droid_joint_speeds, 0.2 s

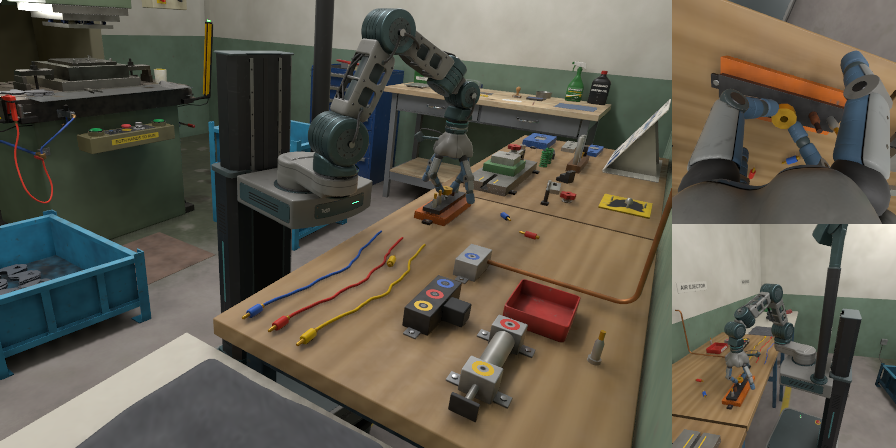R joints 11 -87 18 109 0 54 2, 314 322 73, 0 0 -100, 28 96 0, 25, tips 0 -23 154, 98 0 155, 0 21 154, -98 0 155. Torso joints 577. Base. Camera 1023 -812 492, -66 65 -39, 68 73 5

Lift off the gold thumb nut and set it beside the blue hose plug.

[-0.04, 0.05, -0.20, -0.10, 0.00, 0.30, -0.01, 0.94, 0.000, 0.000, 0.000, 0.000, 0.000, 0.000, 0.000, 0.000, 0.000, 0.000, 0.000, 0.000, 0.000, 0.000, 0.000, 0.00]
